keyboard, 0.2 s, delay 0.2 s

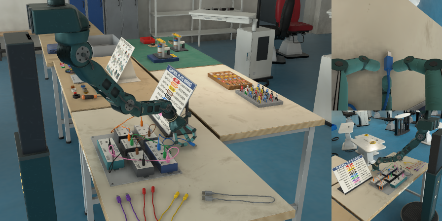R 126 902 1793, 56 78 -28, -4 -31 -95, 27, tips 0 -22 136, 18 10 136, -19 11 136. Base. Camera 1744, 0 37 93, 100 0 0

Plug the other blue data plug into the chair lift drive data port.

> r9
